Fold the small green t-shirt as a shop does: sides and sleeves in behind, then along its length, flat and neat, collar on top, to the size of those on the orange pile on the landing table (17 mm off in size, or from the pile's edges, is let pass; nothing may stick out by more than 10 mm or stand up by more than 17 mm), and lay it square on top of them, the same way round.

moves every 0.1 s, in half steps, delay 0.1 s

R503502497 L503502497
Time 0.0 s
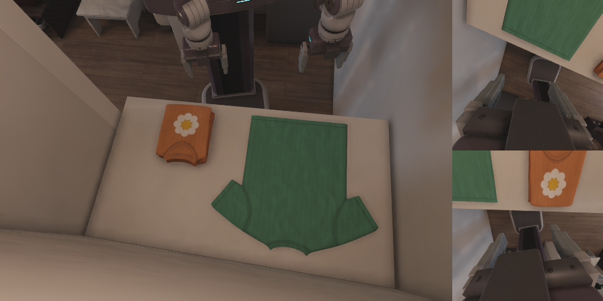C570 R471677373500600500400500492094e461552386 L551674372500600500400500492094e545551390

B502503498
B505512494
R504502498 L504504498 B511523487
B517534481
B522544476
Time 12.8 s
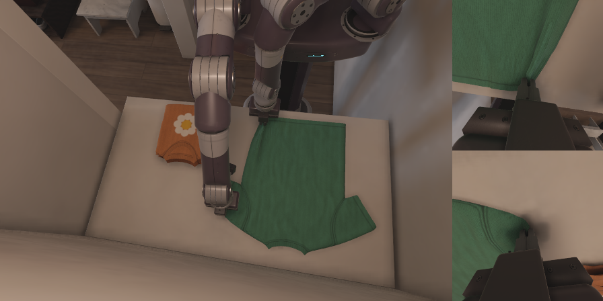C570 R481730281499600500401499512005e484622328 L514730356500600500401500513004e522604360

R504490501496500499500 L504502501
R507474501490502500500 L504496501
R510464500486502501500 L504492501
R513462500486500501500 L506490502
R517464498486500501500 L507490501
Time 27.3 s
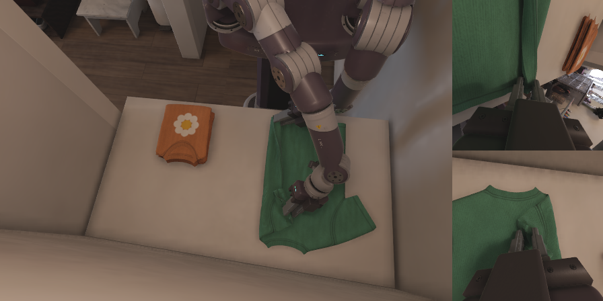C570 R531724274457582463410458511020e528633341 L526725354431572509428431509020e566614348

R506500499 L507500501
R504502501
L502500501
hold
R499500502
hold
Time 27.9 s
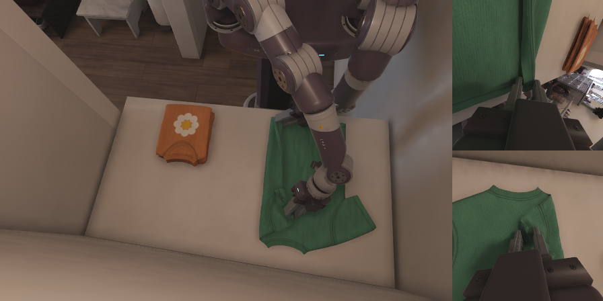C570 R532724274457582463410458511024e529635341 L527724354431572509428431509024e568614348

hold
hold
R500492497501502496496 L506502499499500494500
R499484494503502490491 L511502499499500489500
R498482493506500487500 L511502499497500485500
R495488496507498485496 L514504499497500482500
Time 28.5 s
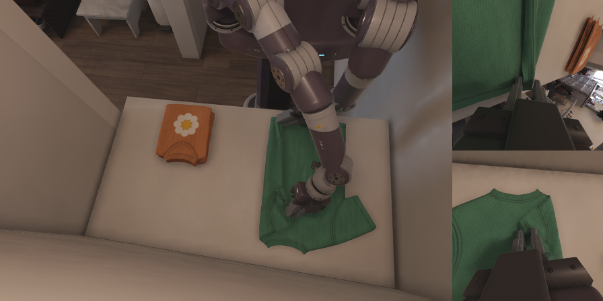C570 R532722273461585465408462512015e528632341 L529724354435576509425435510024e567612348

R490494500510492485497 L517504498496500479500
R485500503511486486500 L517504498496498479500
R475502505511484486497 L517504498496500476500
R469502506510484485496 L518506500497500475500
R467502506510484485500 L518506497496500473500
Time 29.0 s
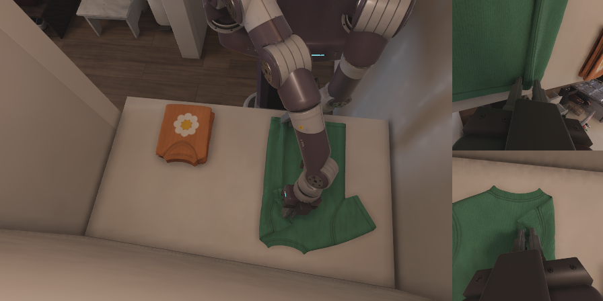C570 R527721273477593470403476497007e519622337 L534725353454588506412453511024e563605353

R465504508510482488500 L518506497496500473500
R470510512510484490500 L518506500497500472500
R476516514509486492500 L520506498496500471500
R480520518508486494500 L520506498496500471500
R484522520507488495500 L518506497496500473500
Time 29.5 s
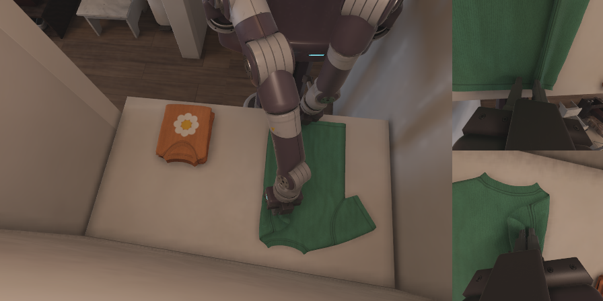C570 R520723276489596476403485483007e512618335 L539726352476597503404475513024e558602356

R497514513 L520506498496500473500
R511506509 L520506498497500475500
R521502506 L523502498498500477500
R522502508 L527500496498500483500
R526502509 L529494493
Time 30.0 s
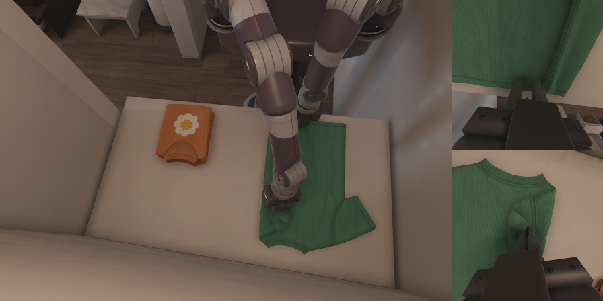C570 R522726278492597478403487479007e512618335 L545727351498600500401498513024e552601358

R531502510 L532488490
R532502511 L533486488498500499500
R532502511 L529488490
R532502511500500500497 L517492496
R534502512 L506498499
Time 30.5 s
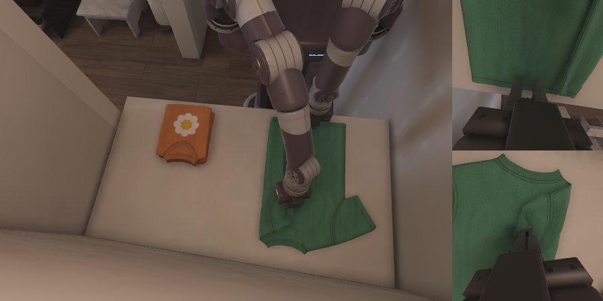C570 R531726281491597478403486479000e517619337 L553723349500600500401500513024e558597356

R534502512500500500508
R534502512
R533502514
R533504514
R530502511
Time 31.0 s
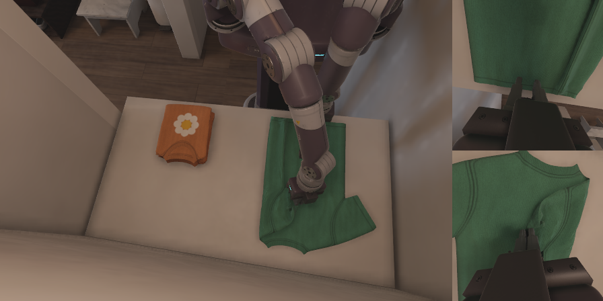C570 R539726284491597478403486479006e522620339 L553723348500600500401500513024e558597356

R528500510
R525498510
R524496509
R521494506
R516496505
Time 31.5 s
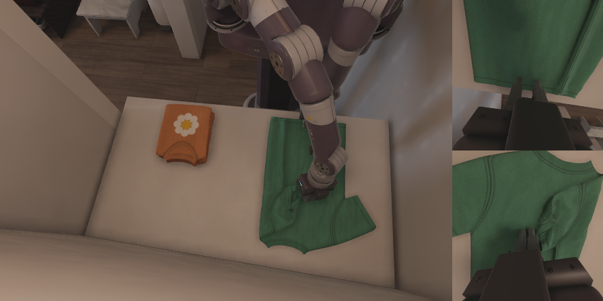C570 R546726286491597478403486478006e526621341 L553723349500600500401500513024e558598356

R510498503
hold
hold
hold
R492492494504502495500
R486482486505506491500
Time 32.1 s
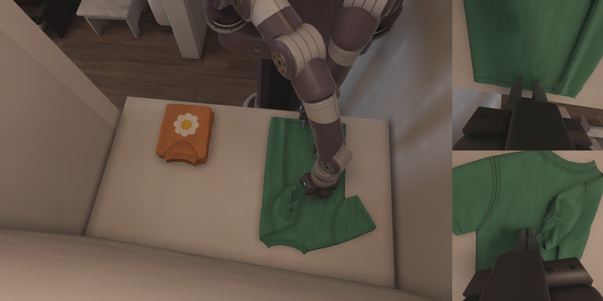C570 R548725287492597478403487479006e527620341 L553723349500600500401500513024e558598356

R480476481506510489500
R474478478507512488500
R468484476509512486500
R462492477509512489500
R454500478507512495500
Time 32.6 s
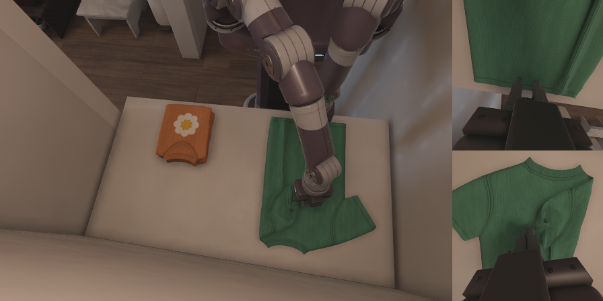C570 R541720281500599485401499488006e518618336 L553723349500600500401500513024e558598356

R447502477504512498500
R446506481504512501500
R452510486504512501500
R462516490
R470524496
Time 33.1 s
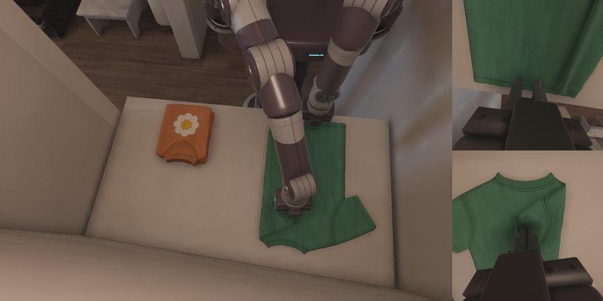C570 R529720275501599490400500498006e512620333 L553723348500600500401500513024e558597356

R478530498
R487532500
R500520500
R510506500
R518500500
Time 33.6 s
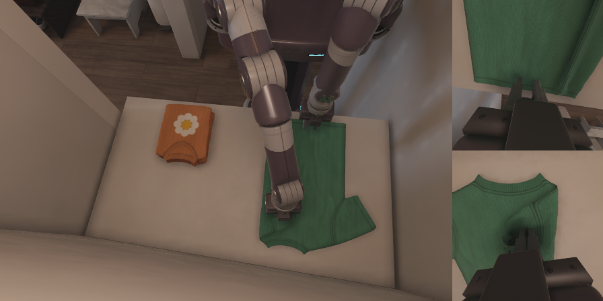C570 R525727275500600490400500498006e509626332 L553723348500600500401500513024e558597356

R523502501
R526502500
R528502500
R531502500
R533502501
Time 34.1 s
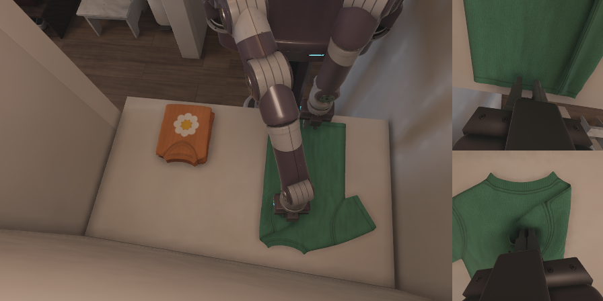C570 R531727274500599490400500499006e513628332 L553723348500600500401500513024e558597356

R533502501
R534502499
R534500499
R536502501
R536502501
